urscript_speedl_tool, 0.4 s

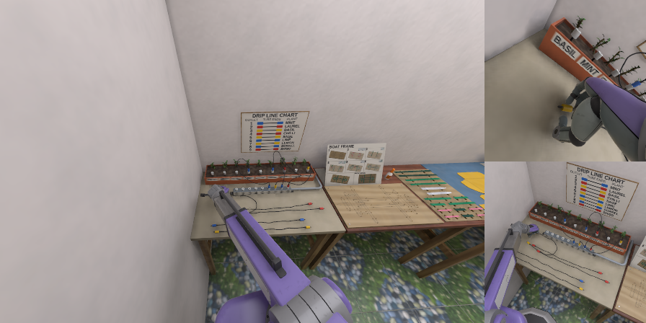R -139 885 666, 4 100 -1, 10 1 99, 10, tips 17 27 104, 18 68 105, 6 36 86, -8 31 78, -18 32 70. Base. Camera 893, 0 64 76, 100 0 0

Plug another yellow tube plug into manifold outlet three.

speedl(in_tool([-0.012, -0.001, -0.028, 0.02, 0.66, -0.18]), a=5)
rq_move(229)
set_thumb([0.000, 0.000, 0.000])
set_index([0.000, 0.000, 0.000])
set_middle([0.000, 0.000, 0.000])
set_ring([0.000, 0.000, 0.000])
set_little([-0.002, 0.000, 0.003])
set_base([0.000, 0.000, 0.000])
